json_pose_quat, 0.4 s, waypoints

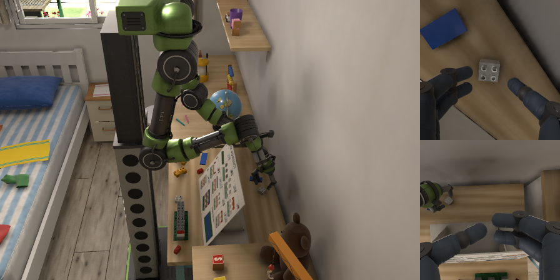R 392 -182 363, 40 -4 -92, 3 -100 5, 6, tips 0 -12 129, 12 11 130, -12 11 131. L 471 4 58, 0 0 -100, 70 -72 0, 45, tips 0 32 146, 12 -30 146, -12 -30 146. Base. Camera 74 -1263 1305, 8 79 -61, 100 -9 2
{"right": {"position": [0.392, -0.182, 0.363], "rotation": [0.023, 0.979, 0.018, 0.202], "gripper": 0.006, "thumb": [0.000, -0.012, 0.129], "index": [0.012, 0.011, 0.130], "middle": [-0.012, 0.011, 0.131]}, "left": {"position": [0.471, 0.004, 0.058], "rotation": [0.001, -0.926, -0.377, -0.001], "gripper": 0.045, "thumb": [0.000, 0.032, 0.146], "index": [0.012, -0.030, 0.146], "middle": [-0.012, -0.030, 0.146]}, "base": [0.000, 0.000, 0.000]}

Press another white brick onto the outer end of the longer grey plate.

{"right": {"thumb": [0.000, -0.012, 0.130], "index": [0.012, 0.011, 0.131]}, "left": {"position": [0.469, 0.005, 0.032], "rotation": [0.001, -0.928, -0.373, 0.000], "gripper": 0.044, "thumb": [0.000, 0.031, 0.145], "index": [0.012, -0.029, 0.146]}}
